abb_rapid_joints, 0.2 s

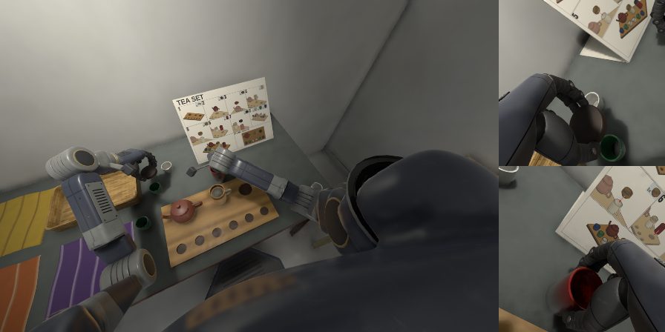R joints 25 28 -64 91 0 -75 43, 514 -66 54, 0 0 -100, 100 0 0, 49, tips 15 12 124, 24 77 125, 6 76 125, -10 40 63, -21 39 57. L joints 9 33 -4 88 25 -90 -34, 558 177 143, 0 0 -100, -82 57 0, 48, tips 16 -15 124, 24 -78 125, 7 -78 125, -10 -43 56, -22 -42 51. Torso joints 585. Base. Head -25 56. Camera 96 -30 675, 50 -23 -83, -42 -91 0
T_ROB_R: MoveAbsJ [25.0,27.6,-64.2,91.4,0.4,-75.2,42.7], vmax, fine, tool0;
T_ROB_R: g_MoveTo 49.0;
T_ROB_R: Set_thumb [15.3,12.5,124.4];
T_ROB_R: Set_index [23.6,76.6,125.4];
T_ROB_R: Set_middle [6.3,76.3,125.2];
T_ROB_R: Set_ring [-9.9,40.3,63.0];
T_ROB_R: Set_little [-20.8,39.0,56.9];
T_ROB_L: MoveAbsJ [9.2,32.6,-4.0,87.5,25.0,-89.6,-33.6], vmax, fine, tool0;
T_ROB_L: g_MoveTo 47.8;
T_ROB_L: Set_thumb [15.7,-15.2,124.3];
T_ROB_L: Set_index [23.8,-78.2,125.3];
T_ROB_L: Set_middle [6.6,-77.6,125.2];
T_ROB_L: Set_ring [-10.1,-43.3,55.8];
T_ROB_L: Set_little [-22.1,-41.9,51.1];
Set_torso [585.2];
Set_base [0.0,0.0,0.0];
Set_head [-24.9,56.2];

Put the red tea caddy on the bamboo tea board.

T_ROB_R: g_MoveTo 34.1;
T_ROB_R: Set_thumb [16.2,31.0,122.5];
T_ROB_R: Set_index [22.5,66.5,124.3];
T_ROB_R: Set_middle [6.3,66.3,123.2];
T_ROB_R: Set_ring [-10.0,40.3,60.2];
T_ROB_R: Set_little [-20.3,39.9,54.6];
T_ROB_L: g_MoveTo 33.1;
T_ROB_L: Set_thumb [16.5,-33.0,121.4];
T_ROB_L: Set_index [22.7,-68.8,123.7];
T_ROB_L: Set_middle [6.5,-68.2,122.4];
T_ROB_L: Set_ring [-10.2,-43.5,55.6];
T_ROB_L: Set_little [-21.7,-42.0,51.2];
